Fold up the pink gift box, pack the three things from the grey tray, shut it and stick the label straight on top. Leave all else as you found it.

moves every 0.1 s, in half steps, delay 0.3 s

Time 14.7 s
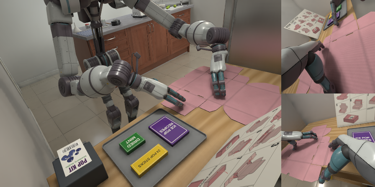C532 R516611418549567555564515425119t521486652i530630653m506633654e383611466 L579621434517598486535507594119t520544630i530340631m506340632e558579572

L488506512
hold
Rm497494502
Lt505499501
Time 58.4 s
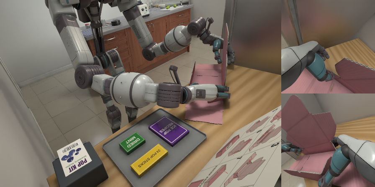C532 R557610415531550581593500464119t521478646i530642645m506641648e423590443 L602607473504569428410471467064t522484653i530400655m506399655e506615578

L444508438500490500500e512496498
L430508455500490500500e502500510
L432506494500490500500e485506527
L434504514500492502500
L436502506500492502500
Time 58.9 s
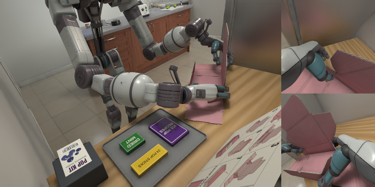C532 R557610415531550581593500464119t522478646i530643645m507641648e423590443 L595607465507569428412471463064t522484653i530400655m506399655e507615578

Rt501518505m498487502 L442502490500490502500e478508499
L445504476500490500500e500500500
Rt503519505 L455504468500490500500m500504500e504498490
L463504461500492502500m500505500e509496478
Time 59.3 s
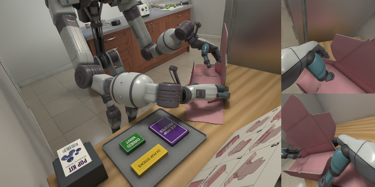C532 R557610416530550581594500465119t520478646i531643645m507641648e423590443 L584608467511569429414471458065t522484653i530400655m506398655e502617581

Rt504519506m498488503 L468504455500492502500m500506499e519492471
L474506447500492502500i500505500m500508499e519492463
Rt506520506 L484504441498494502500i500508500e524488457
L494504438498496504500i500511500m499508499e537484459
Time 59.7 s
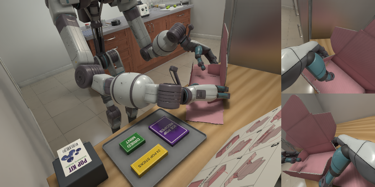C532 R557611415529550581594500466119t519478645i530643645m506641648e424589442 L575607462517569430417472452069t522484653i530395655m506395655e502617579

Rt503519506i501485506m501492501 L510506434i500515500m500510499e538482457
L521506429i501518500m500512499e528484451
L522504453i501517500m500502500e517488467
L512500488m500496501
